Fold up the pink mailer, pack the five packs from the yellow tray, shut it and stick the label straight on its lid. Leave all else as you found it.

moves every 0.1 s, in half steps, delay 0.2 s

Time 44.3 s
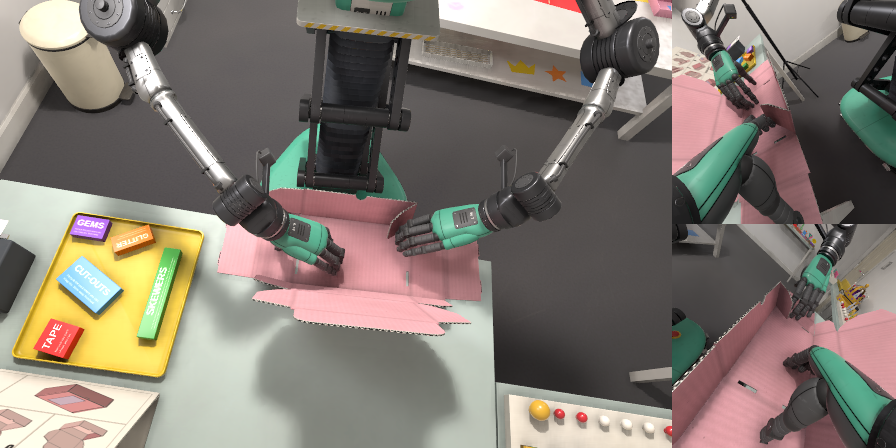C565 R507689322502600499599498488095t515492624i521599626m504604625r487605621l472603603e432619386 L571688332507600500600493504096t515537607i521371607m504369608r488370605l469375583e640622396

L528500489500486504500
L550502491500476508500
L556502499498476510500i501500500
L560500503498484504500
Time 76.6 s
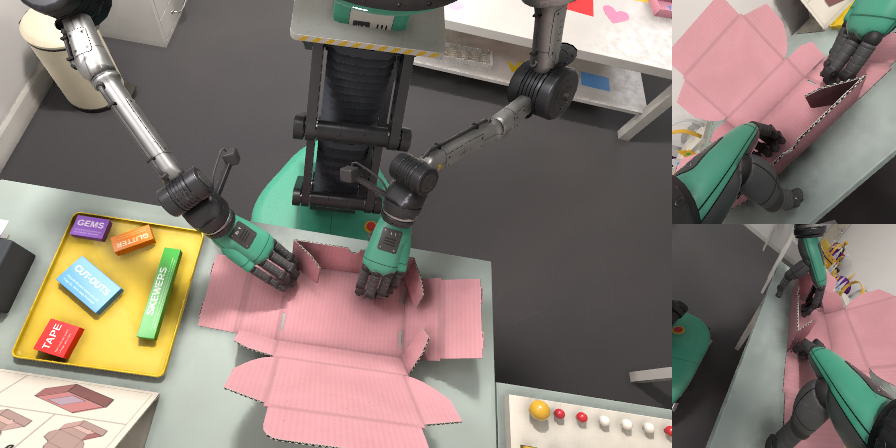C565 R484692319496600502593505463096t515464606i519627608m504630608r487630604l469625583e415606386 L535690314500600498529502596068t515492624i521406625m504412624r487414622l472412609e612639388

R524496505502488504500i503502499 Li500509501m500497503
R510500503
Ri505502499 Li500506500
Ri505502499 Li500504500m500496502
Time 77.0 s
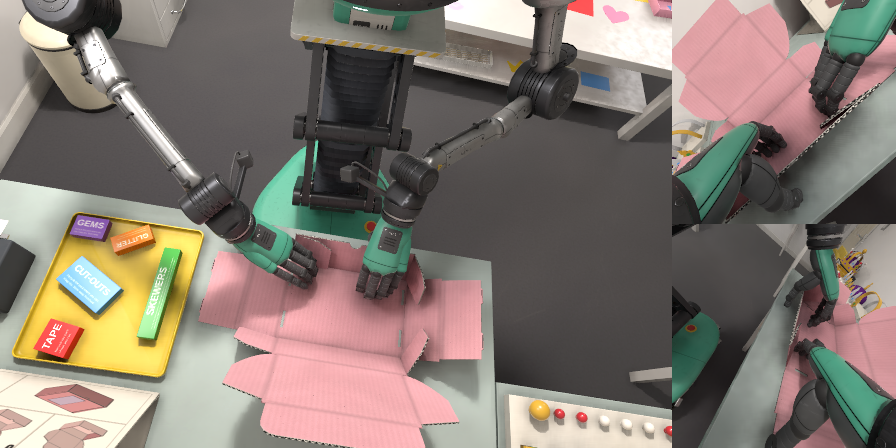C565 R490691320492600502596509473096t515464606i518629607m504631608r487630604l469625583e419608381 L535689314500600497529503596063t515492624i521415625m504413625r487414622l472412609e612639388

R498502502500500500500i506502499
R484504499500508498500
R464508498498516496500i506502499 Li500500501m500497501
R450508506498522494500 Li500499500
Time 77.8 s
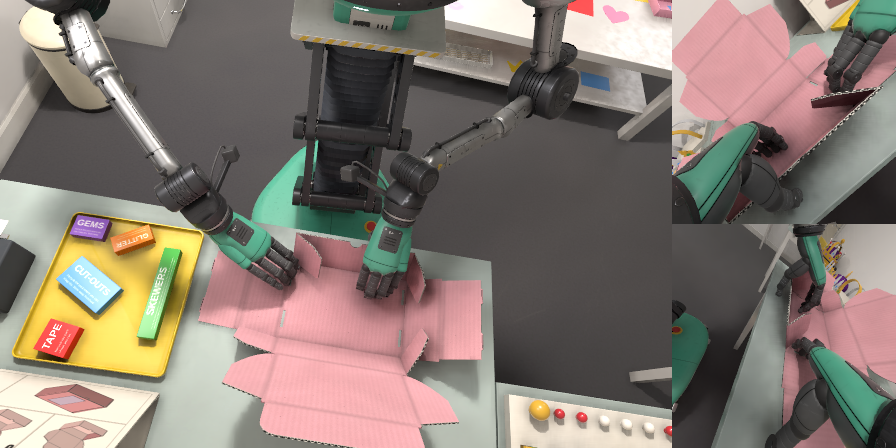C565 R480692321497600501590503457096t515464606i525632606m504631608r487630604l469625583e414606387 L535689314500600497529503596061t515492624i521418625m504413625r487414622l472412609e612639388

R433460487509484514500 Li500496500m500499501
R422460464509486516500 Lm500500501
R413468448507494514500i499499500e501482480 Li500496500
R420478428504498510500e512494463 Lm500501501
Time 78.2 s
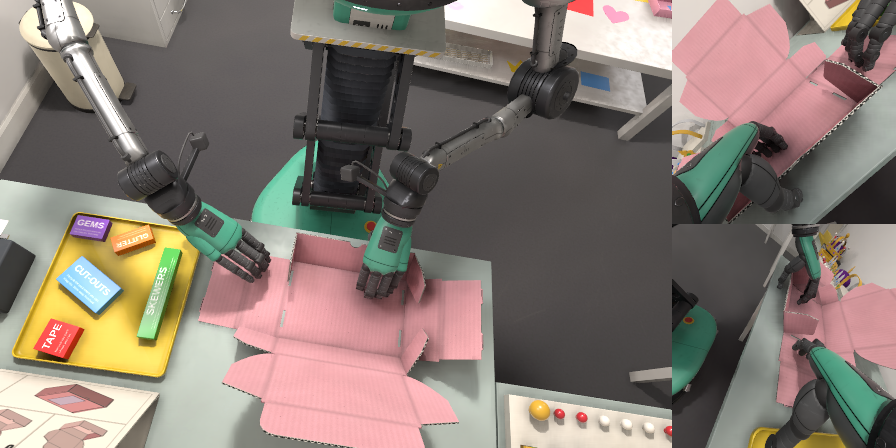C565 R466685322490599504592510462096t515464606i522630607m504631608r487630604l469625583e410600392 L535689314500600497529503596062t515492624i521416625m504413625r487414622l472412609e612639388

R438490413504498508500 Li500497500
R461502398504496506500
R481510391502496506500
R509514401500496506500 Lm501501502
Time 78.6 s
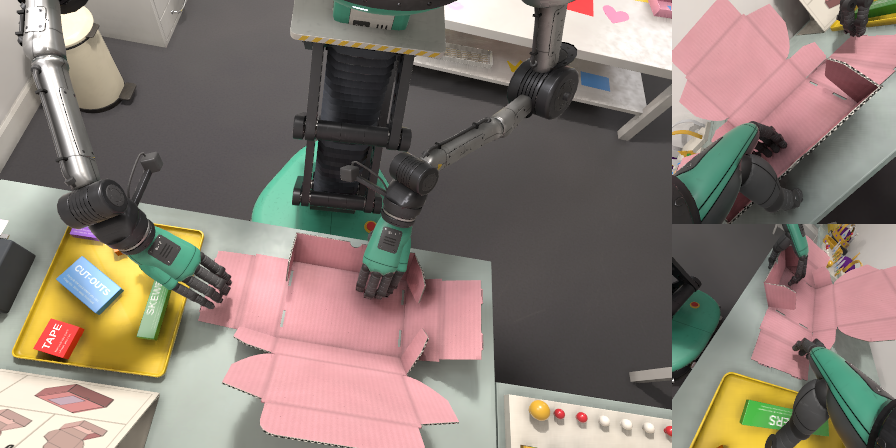C565 R451682307484598507592518465096t515464606i521629607m504631608r487630604l469625583e412599385 L535689314500600497529503596063t515492624i521414625m504413625r487414622l472412609e612639388

R532516422 Lm501501502
R556514455 Lm501501502
R568514491498502500500 Li500501500
R550514530498504496500e481502521 Li500502500m500501501
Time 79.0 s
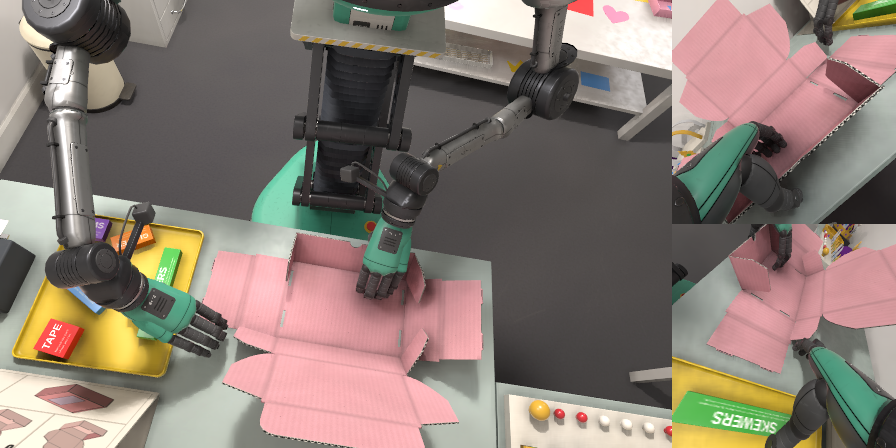C565 R453684288481598507592520467096t515464606i521629607m504631608r487630604l469625583e426604369 L535689314500600497529503596063t515492624i521413625m504414625r487414622l472412609e612639388

R527512559496506494500i500503498
R516512571496508492500i501505497m501500500
R520508571496512490500m501500500 Lm501498501
R529504563495516488500i501501500
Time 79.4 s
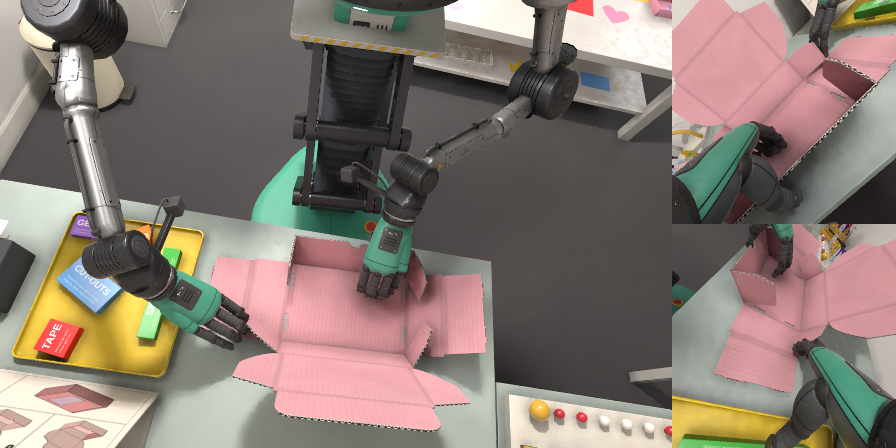C565 R461686295484599506591517463096t515464606i520629607m503631608r487630604l469625583e424605371 L536689314500600497529503596062t515492624i521414625m504416625r487414622l472412609e612639388

R541500556495518488500
R548500546496520490500i500499501 Li500501500
R554500537498522492500 Lm501498502
R555502525498524492500 Li500502500
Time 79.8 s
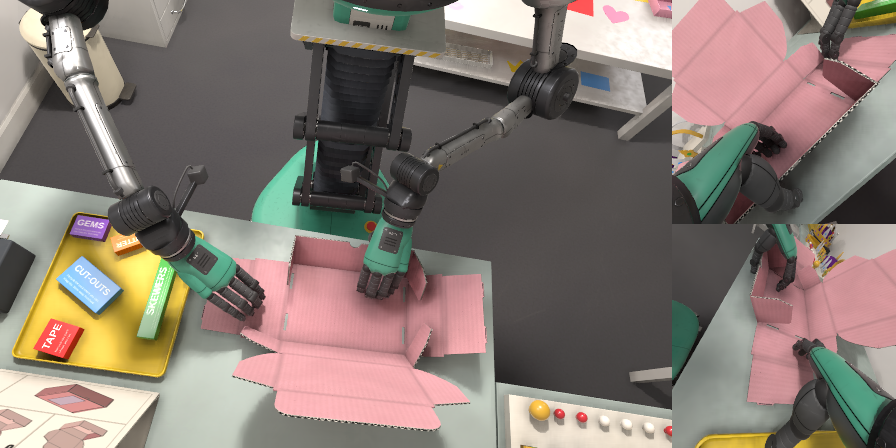C565 R469687308492600503587508452096t515464606i522631607m504630608r487630604l469625583e415604383 L536689314500600497529503596062t515492624i521414625m504416625r487414622l472412609e612639388

R555502519496524494500 Lm501497502
R555502515496524494500
R555502513496524494500
R552504505498524496500
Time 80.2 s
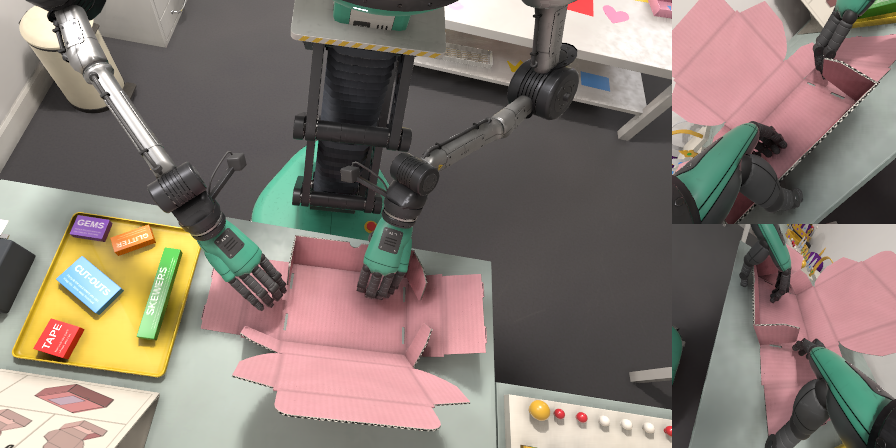C565 R480687313497600501578503438096t515464606i521630607m504630608r487630604l469625583e414604386 L536689314500600497529503596062t515492624i521415625m504416625r487414622l472412609e612639388

R548506500498526498500 Lm502496501
R544506494498526498500e522528493
R540506492500524498500
R534506490500522500500
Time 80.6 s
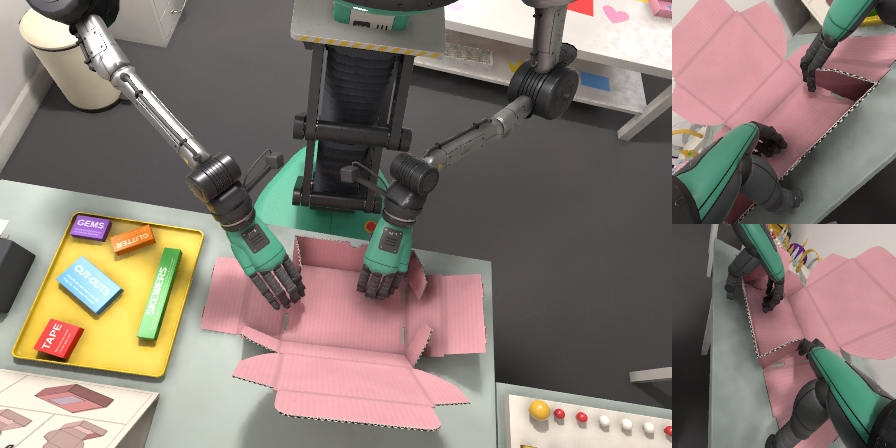C565 R491688314500600500566500425096t515464606i521630607m504630608r487630604l469625583e416609387 L536689314500600497529503596062t515492624i521415625m504416625r487414622l472412609e612639388

R526506493500518500500 Lm501496502
R504500498500504500500
R480496503500488500500
R460494508500476500500 Lm500496502
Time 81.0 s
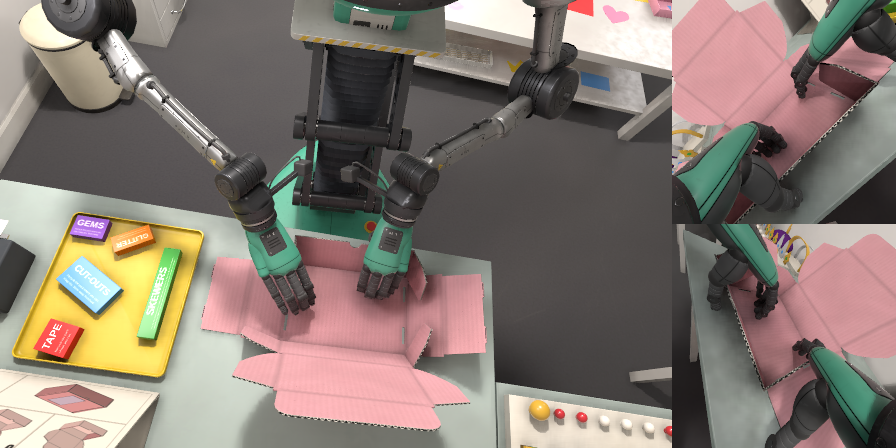C565 R497689313500600500555500416096t515464606i521630607m504630608r487630604l469625583e421615386 L536689314500600497529503596062t515492624i521415625m505415625r487414622l472412609e612639388

R452494508500470500500
R446494501502470502500
R442496493504472504500
R437498487504472504500
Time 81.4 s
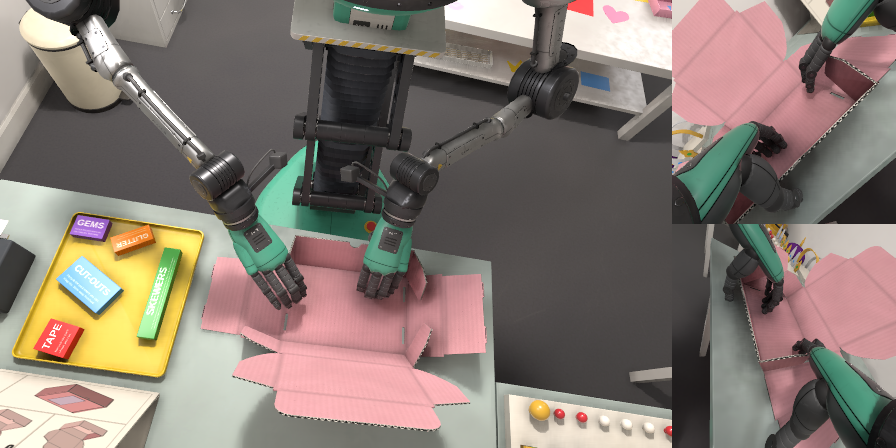C565 R489687315500600500568500427096t515464606i521630607m504630608r487630604l469625583e416609387 L535689314500600497529503596062t515492624i521415625m504415625r487414622l472412609e612639388

R433496487504472504500
R424490496502482500500
R416480508498496496500 Lm500495501
R415464512496514494500
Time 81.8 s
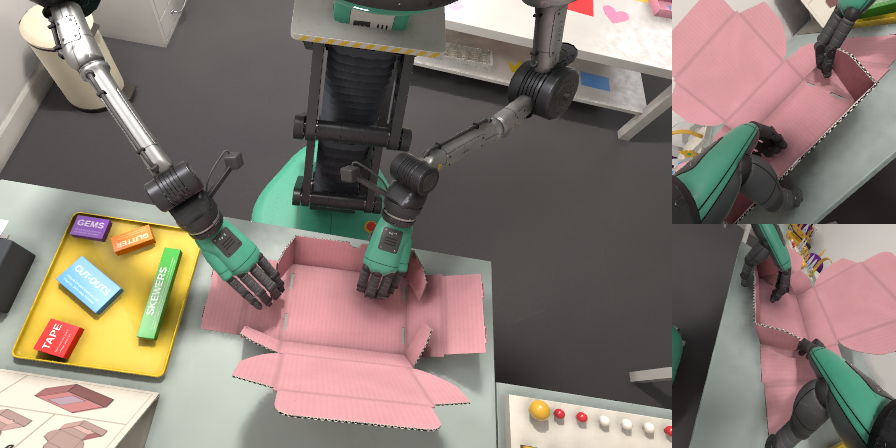C565 R476687313497600502581504442096t515464606i521630607m504630608r487630604l469625583e413603386 L535689314500600497529503596062t515492624i521415625m504415625r487414622l472412609e612639388

R422452510498526496500 Li501500500
R444452501504530494500 Li501500501
R468464494507528490500
R489478487509524486500 Lm500496502
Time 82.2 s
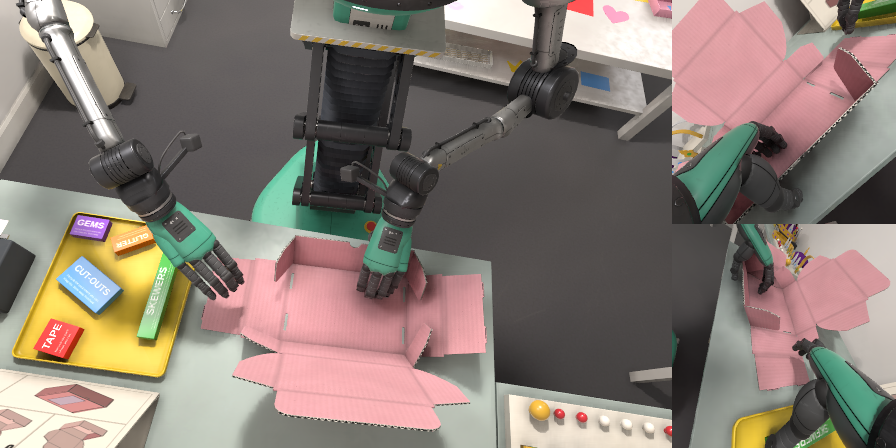C565 R459679315500600500574500433096t515464606i521630607m504630608r487630604l469625583e407595396 L535689314500600497529503596062t515492624i521415625m504414625r487414622l472412609e612639388

R501490484513522481500
R507494482515522477500
R507494482515524475500
R507496482515526473500 Li501500500m500496501
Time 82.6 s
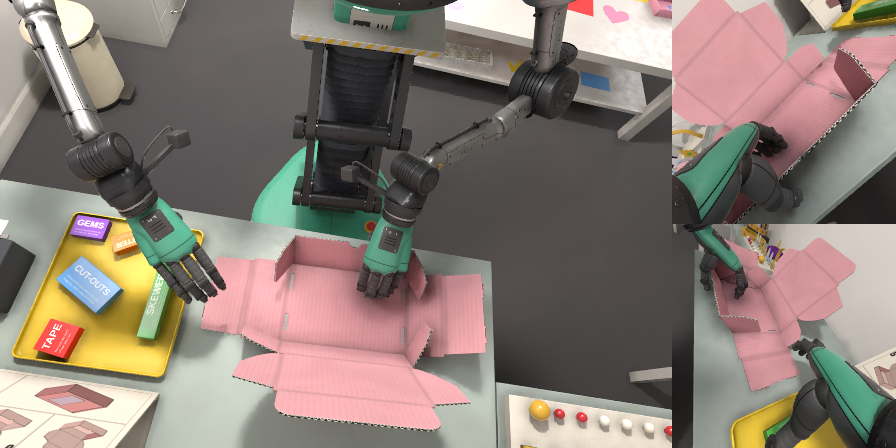C565 R458674313512599506561497421096t515464606i521630607m504630608r487630604l469625583e405592398 L535689314500600497529503596062t515492624i521415626m504414626r487414622l472412609e612639388

R507496482517526473500
R509496482517524473500 Li501500499
R507496482515524475500
R507496482515526475500
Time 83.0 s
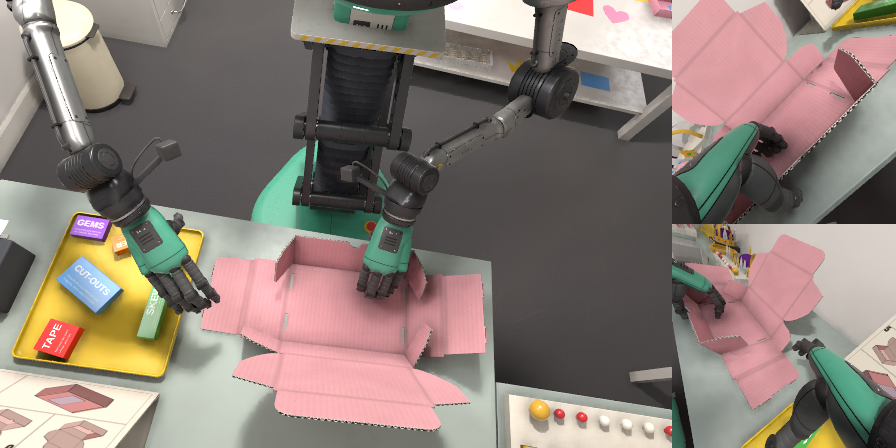C565 R460673310532594513546497411096t515464606i521630607m504630608r487630604l469625583e406594396 L535689314500600497529503596062t515492624i521415626m504414626r487414622l472412609e612639388

R507496484515524475500e504504492
R505498490509516484500
R502498494504506494500
hold
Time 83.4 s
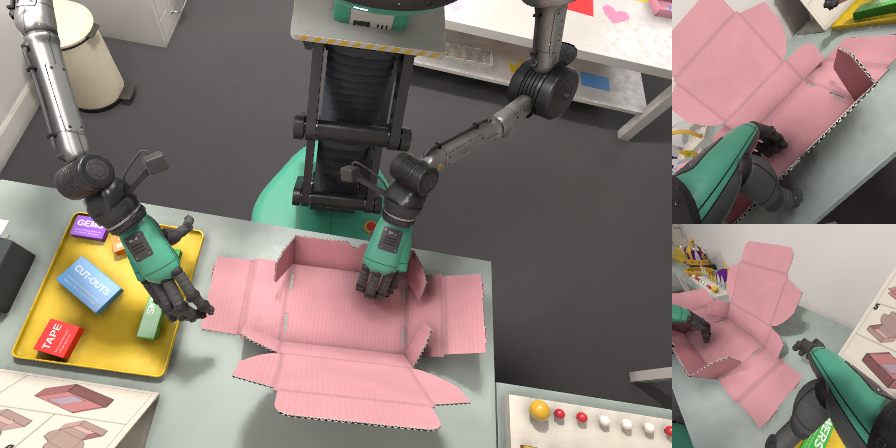C565 R462672307550585515530500404096t515464606i521630607m504630608r487630604l469625583e407596395 L535689314500600497529503596062t515492624i522415625m504414625r487414622l472412609e612639388

hold
Li500499500
hold
R500502498 Li499499501
Lm501497502
hold
Li499500500
Lm501497501
hold
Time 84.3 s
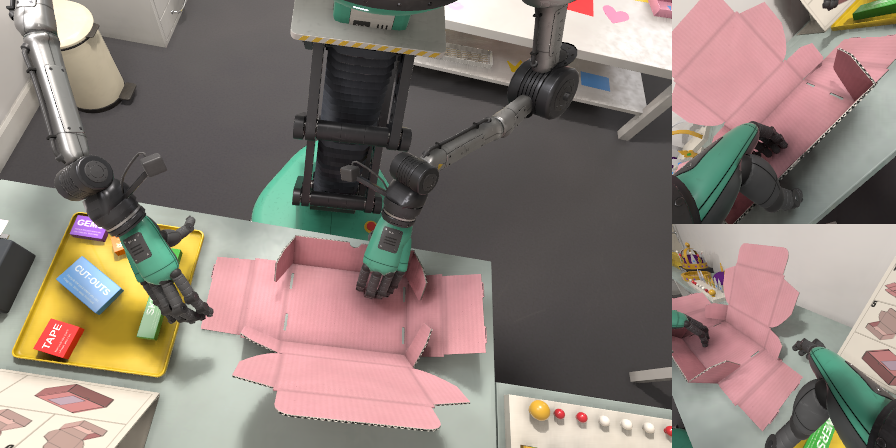C565 R463672306551585515529500404096t515464606i521630607m504630608r487630604l469625583e407596394 L535689314500600497529503596062t515492624i521415626m504414625r487414622l472412609e612639388

R502500494504506494500
R503498488509516484500
R507498484515522477500
R509498484517524475500
R509496484515526473500
R507496484515526473500
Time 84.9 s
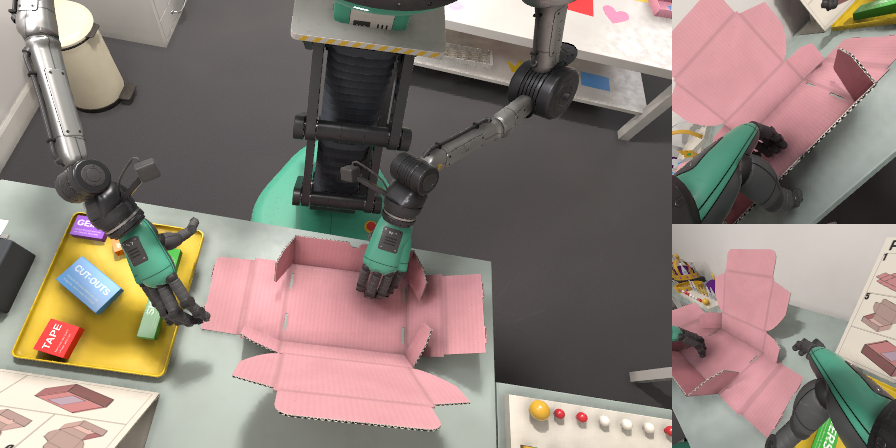C565 R464671305560578515520503402096t515464606i521630607m504630608r487630604l469625583e408598394 L535689314500600497529503596062t515492624i521415626m504414625r487414622l472412609e612639388

R509496486515526473500
R509498486517526473500 Li500500499
R509498484517526475500 Lm502497501
R509498484517524475500
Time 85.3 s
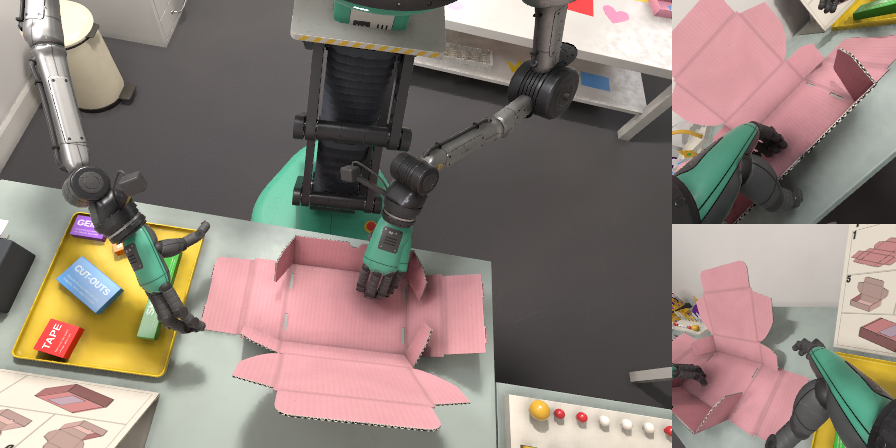C565 R466669302576564510504512401096t515464606i521630607m504630608r487630604l469625583e409600394 L535689314500600497529503596062t515492624i521415626m504414625r487414622l472412609e612639388

R511496485515524473500
R511496485515526473500 Li500500501
R509498488513524477500
R507498490511518481500 Lm500498502
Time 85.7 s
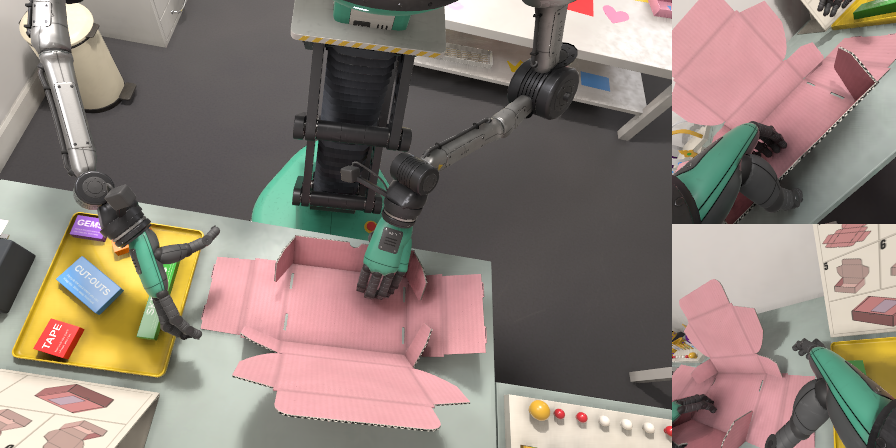C565 R469668298588548502489524404096t515464606i521630607m504630608r487630604l469625583e410603394 L536689314500600497529503596062t515492624i521415625m505414625r487414622l472412609e612639388

R504500494507510488500
hold
hold
hold
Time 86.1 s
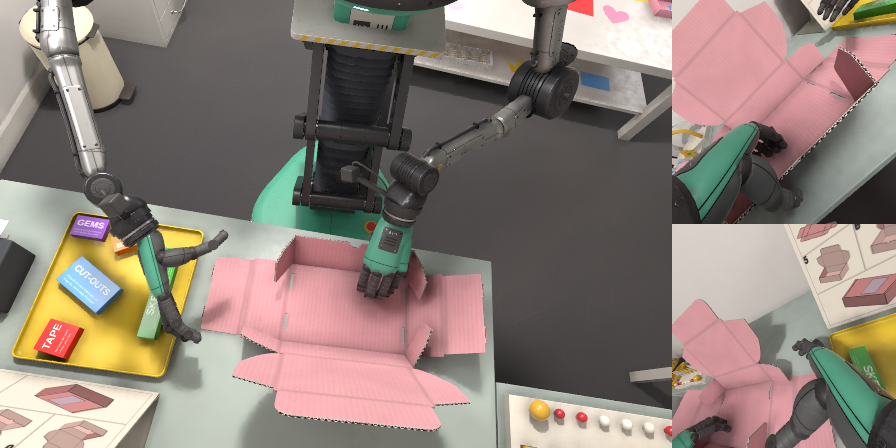C565 R471667296593536494481534408096t515464606i521630607m504630608r487630604l469625583e411604394 L535689314500600497529503596062t515492624i521415626m505414625r487414622l472412609e612639388

R498502496496494504500
R496504492493486510500
R491506486489480515500 Lm500498501
R489508487487476519500 Li501499500
